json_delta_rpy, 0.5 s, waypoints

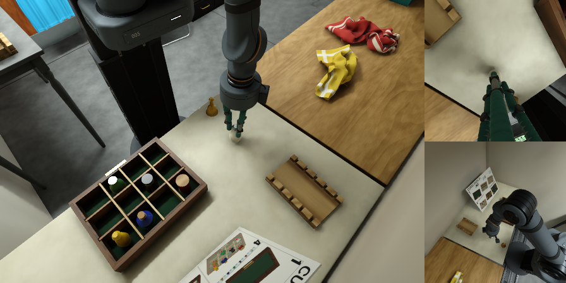R 461 97 59, 0 0 -100, 14 -99 0, 28. Base. Camera 780 -206 672, -45 30 -84, 59 80 -3

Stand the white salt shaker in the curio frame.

{"arm": {"position": {"x": -3.0, "y": -8.9, "z": 30.9}, "grip": 0.00}, "base": {"forward": -0.1, "left": 0.0, "turn_left": 0.0}}
